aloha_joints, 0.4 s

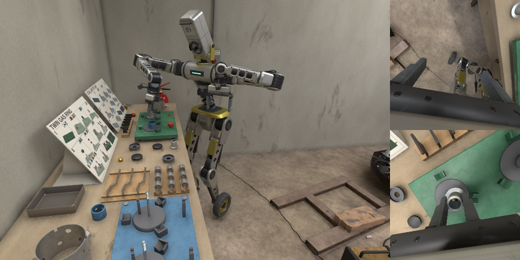R joints 105 18 -107 94 -86 85 -51, 459 -67 137, 12 -17 -98, -83 -56 0, 28. L joints 102 84 -83 134 -76 102 -113, 290 310 205, 0 0 -100, 27 -96 0, 110. Torso joints 430. Base. Camera 1240 966 571, -69 -60 -40, -66 75 1
[1.781, 1.467, -1.453, 2.332, -1.328, 1.787, -1.974, 1.00, 1.831, 0.307, -1.870, 1.634, -1.496, 1.476, -0.881, 0.26, 0.430, 0.000, 0.000, 0.000]

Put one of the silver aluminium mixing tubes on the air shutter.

[1.780, 1.468, -1.453, 2.332, -1.327, 1.786, -1.976, 1.00, 1.794, 0.239, -1.876, 1.569, -1.518, 1.456, -0.875, 0.01, 0.430, 0.000, 0.000, 0.000]
